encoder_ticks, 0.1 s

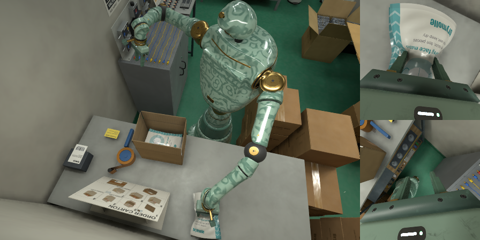R joints 61 85 -41 124 -130 114 -1, 377 -403 355, 26 0 -96, 0 -100 0, 50. L joints 70 37 -100 40 -116 58 42, 584 465 36, 23 21 -95, 71 -71 1, 62. Torso joints 449. Base. Camera 695 420 1148, -29 -39 -87, -79 62 -2
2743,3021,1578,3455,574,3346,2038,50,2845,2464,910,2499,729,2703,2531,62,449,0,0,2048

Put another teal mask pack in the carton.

2743,3022,1578,3456,576,3345,2038,50,2890,2517,894,2601,698,2736,2570,52,449,0,0,2048
